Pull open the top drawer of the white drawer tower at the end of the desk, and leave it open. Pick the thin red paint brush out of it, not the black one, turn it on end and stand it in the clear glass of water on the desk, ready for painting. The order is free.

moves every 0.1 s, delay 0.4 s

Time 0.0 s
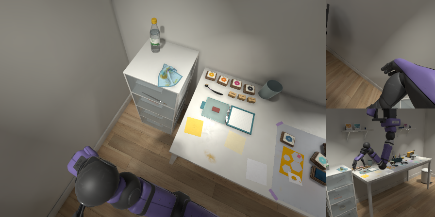C563 R441626259500600501409500542093t515490622i521603619m504605623r487605619l472601598e512642230 E435563

hold
E491499
E468497
E435494
E401491
E376489
E363488
E364488
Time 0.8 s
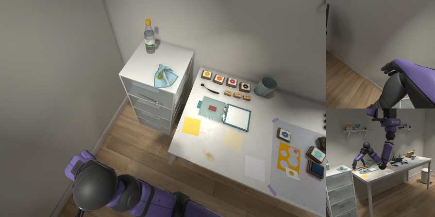C563 R439626255500600500406500535093t515490622i521603619m504605623r487605619l472601598e512642231 E431563

E380490
E408492
E444495
hold
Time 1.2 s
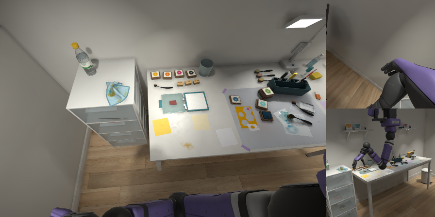C560 R438626222499600500401500484093t515490622i521603619m504605623r487605619l472601598e513643238 E401560

hold
hold
hold
hold
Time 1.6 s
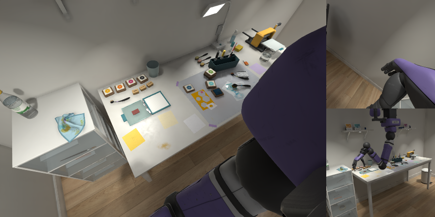C558 R447627199499600500415500448093t515490622i521603619m504605623r487605619l472601598e511643242 E379558

hold
R499502506500501501500t500504500i500496501m500496500r500496500l500497502
R498506514500503502500t500512500i500489503m500488500r500488500l500492504
R496511527499505504500i500490503m500488500l500491504
R494515537499508506500t500511500m500488500r500489500l501492504
R494518546499510507500t500512500i500491502m500488500r500489500l501494503
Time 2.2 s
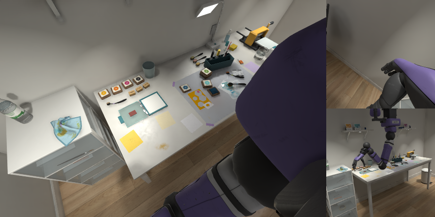C558 R448627198499600500416500446093t515490622i521603619m504605623r487605619l472601598e511643242 E378558

R494518549499510507500t500511500i500489501m500488500r500489500l500495502
R495518551500511508500t500509500i500488501m500488500r500490500l500491503
R496518551500512508500t500506500i500490500m500495500r500495500l500490503
R499517552500512508500t500505500i500497500m500495500r500496500
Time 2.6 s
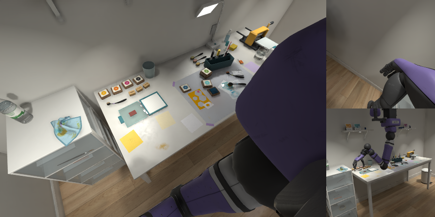C558 R446631209494600499412494453076t515502622i521593622m504593623r488593620l472593603e518647250 E378558

R500516552501513509500t500505500i500498500m500498500r500496500
R502515552501513509500t500498500m500497500
R504514553501513509500t501507498i500493499m500495499
R505512554502514510500t500501500i500498500m500500499
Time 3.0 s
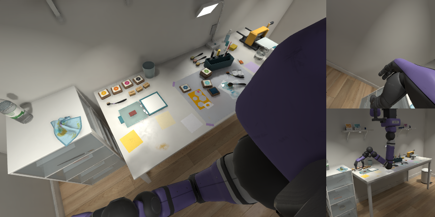C558 R443639230483598500407484468052t515513622i521581623m504579623r488581620l472583606e535650260 E378558

R508511554502515510500t501510498i500496499m500498499
R511510554502515509500t499499500i500502500m500502500
R513509554503515509500
R515508552503516510500m500502501
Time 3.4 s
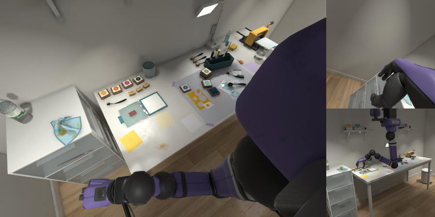C558 R443645253471595505405472486046t515516622i521578623m504576623r488578620l472579607e554649262 E378558

R517507550504516510500
R518506548504516510500
R518505547504516510500t500499501
R519506546504516510500
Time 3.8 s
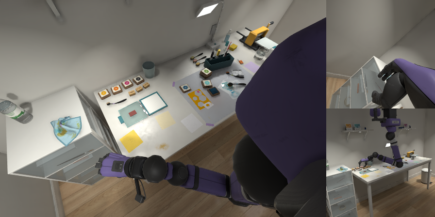C558 R447649276460590515409459506040t515521621i521576623m504576622r488578620l472579607e569646255 E378558

R519506545504516510500
R520506543504516510500
R521506543505515509500
R523506542505515509500
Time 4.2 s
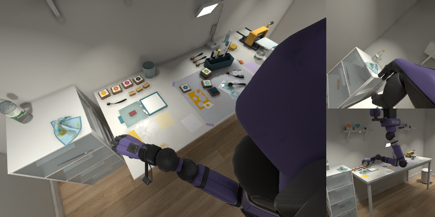C558 R454652297452583529420445524044t515519622i521577623m504577623r488578620l472579607e576642244 E378558

R524505542504515510500
R525505542505515510500
R524505542505515510500
R524505539505514510500
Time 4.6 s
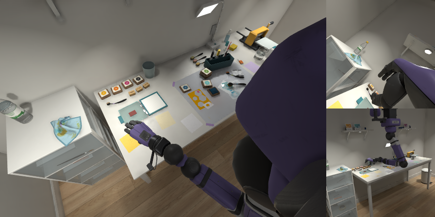C558 R462654317449573546436432537044t515518622i521577623m504577623r488578620l472579607e574640235 E378558

R523504535505513509500
R518504526504509506500
R511502517502505503500
R505501507501503501500
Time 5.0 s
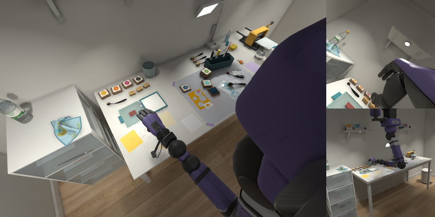C558 R473656336451562561456422544044t515518622i521577623m504577623r488578620l472579607e566642231 E378558

hold
R500500500500500500500
hold
hold
